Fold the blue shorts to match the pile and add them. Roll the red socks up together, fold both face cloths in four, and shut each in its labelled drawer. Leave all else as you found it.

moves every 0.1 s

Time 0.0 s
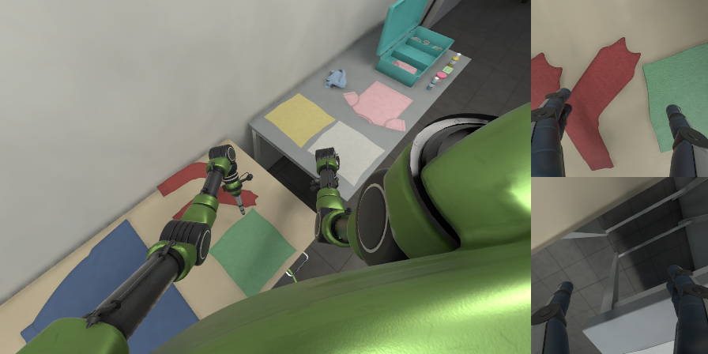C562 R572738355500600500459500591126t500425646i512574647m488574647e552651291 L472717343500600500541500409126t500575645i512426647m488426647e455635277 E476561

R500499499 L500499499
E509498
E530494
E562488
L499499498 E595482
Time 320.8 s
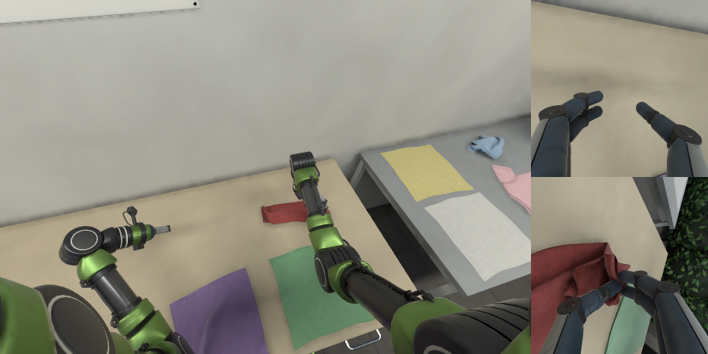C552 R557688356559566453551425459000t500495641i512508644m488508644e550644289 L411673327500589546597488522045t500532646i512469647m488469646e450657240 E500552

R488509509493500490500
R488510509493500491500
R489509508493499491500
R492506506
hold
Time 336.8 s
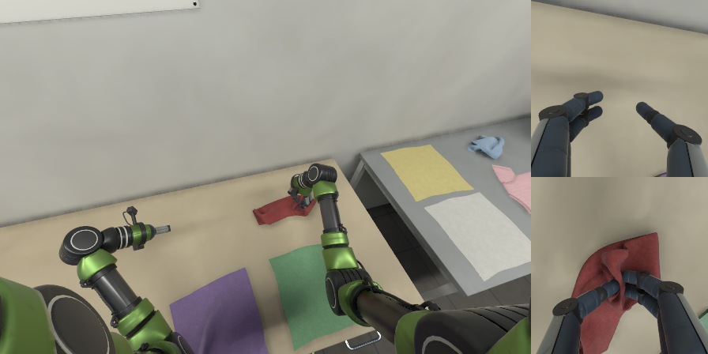C552 R539697372505600496578494437002t500491641i512510644m488511644e556650277 L411673327500589546597488522045t500532646i512469647m488469646e450657241 E500552

R501500498
Rt500519490i500484493
R502500498
R501500499501500501500m500483493
R501500499i500483493
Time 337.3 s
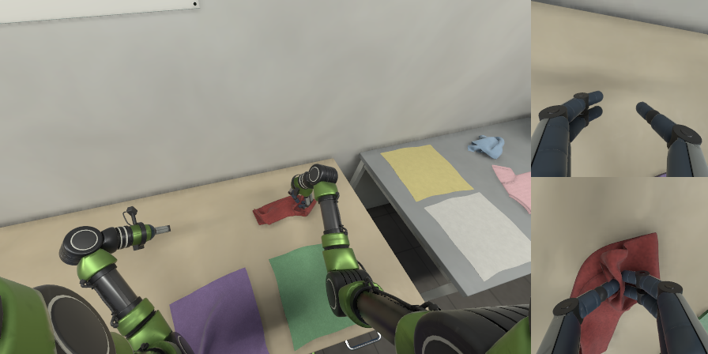C552 R540697372504600497578495437002t500491641i512510644m488510644e557651277 L411673327500589546597488522045t500532646i512469647m488469646e450657241 E500552

hold
Rt500520489i500483492
Rm500483492
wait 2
R501497498
R502495498
R503493497
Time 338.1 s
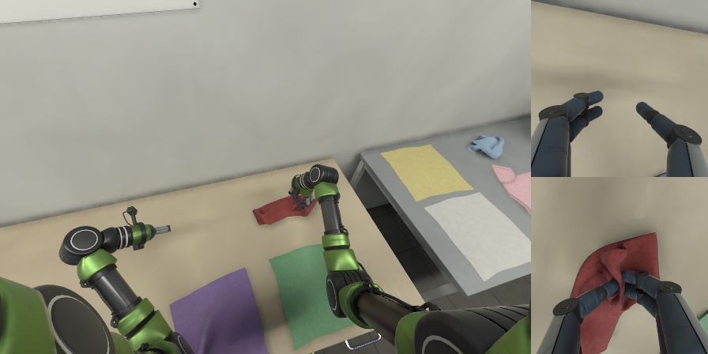C552 R540697371504600497578495437002t500491641i512509644m488510644e557651276 L411673327500589546597488522045t500532646i512469647m488469646e450657241 E500552

R503491498
R503491497499500499500
R503491497
R505491495
R508491493
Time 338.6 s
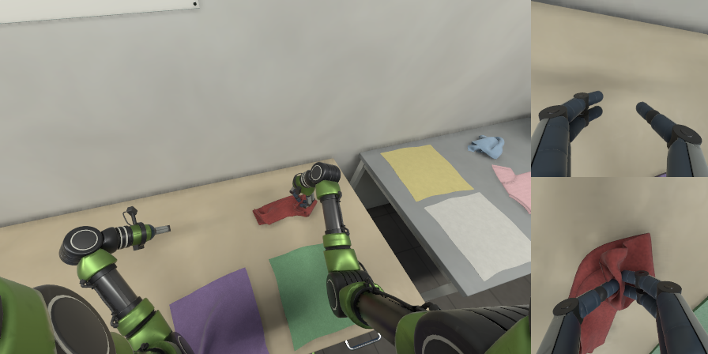C552 R541694371504600496578494437002t500491641i512509644m488510644e557651276 L411673327500589546597488522045t500532646i512469647m488469646e450657241 E500552

R510491491
R511492491
R512492490
R511492490
R508494493
